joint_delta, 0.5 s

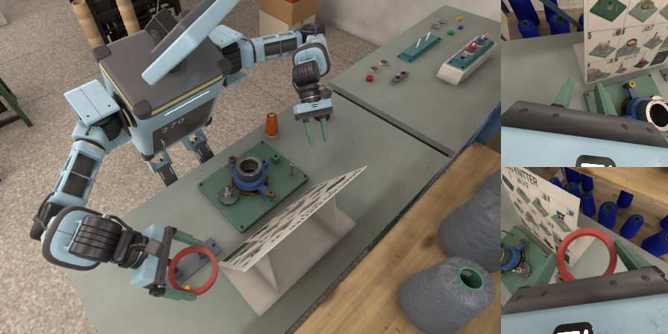R joints 103 48 -39 84 -91 85 -18, 636 -298 1107, 47 52 -72, 75 -66 0, 106. L joints 122 69 -81 127 -107 62 36, 529 243 1034, 63 -31 -71, -45 -89 -1, 38. Torso joints 387. Base. Camera 912 -336 1750, -49 38 -78, 66 75 -4

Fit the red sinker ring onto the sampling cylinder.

R451493484724469462685492 B500500500
